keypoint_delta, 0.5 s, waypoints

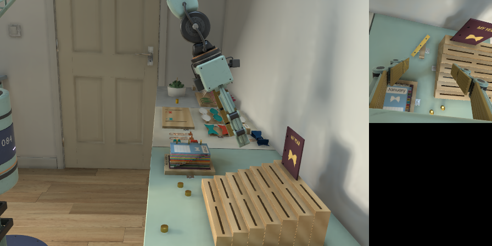R 179 313 911, 44 89 -8, 5 -11 -99, 121. Base. Camera 466, 2 30 95, 100 -6 0

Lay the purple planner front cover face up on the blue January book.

R512506405606393521602409520 B500500500
